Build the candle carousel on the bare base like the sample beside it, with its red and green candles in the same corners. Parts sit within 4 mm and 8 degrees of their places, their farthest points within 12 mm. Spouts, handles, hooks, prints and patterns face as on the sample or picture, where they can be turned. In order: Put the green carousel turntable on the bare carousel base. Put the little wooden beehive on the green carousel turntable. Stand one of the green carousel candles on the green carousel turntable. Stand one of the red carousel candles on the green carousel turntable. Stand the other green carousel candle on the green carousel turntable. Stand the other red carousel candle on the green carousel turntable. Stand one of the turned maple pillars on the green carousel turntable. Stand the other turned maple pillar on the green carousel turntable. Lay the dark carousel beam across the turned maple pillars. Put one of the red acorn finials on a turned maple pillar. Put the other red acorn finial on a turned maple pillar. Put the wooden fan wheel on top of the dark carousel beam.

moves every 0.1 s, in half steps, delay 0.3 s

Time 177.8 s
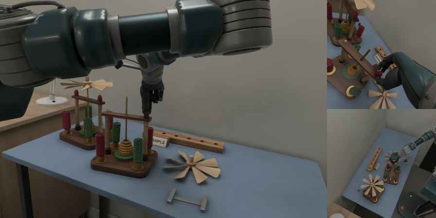C516 R487560448500600501497499600019t515530624i524563625m506563625r490541559l478540554e528492353

Rr500500502l500500502
Rr500500502
Rl500500501
hold
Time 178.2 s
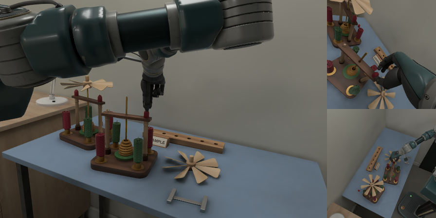C516 R488555447500600500497500600019t515530624i523564625m506564625r490540565l479539559e527490351

hold
R497500500
R497502500
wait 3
Rt500505500i500496500m500495500
hold
